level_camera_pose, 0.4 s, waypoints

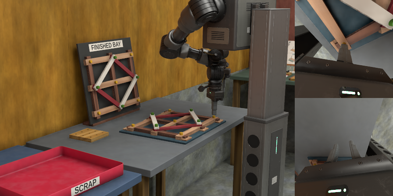R 401 500 2540, 0 100 0, 95 0 -32, 33. L 344 578 2328, 0 100 0, -24 0 97, 0. Base. Camera 1432, 0 21 98, 100 0 0
R600625885500600500595500468033 L586644832500600500476500597000 B500500500

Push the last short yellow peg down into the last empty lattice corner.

L586648832500600500476500597000
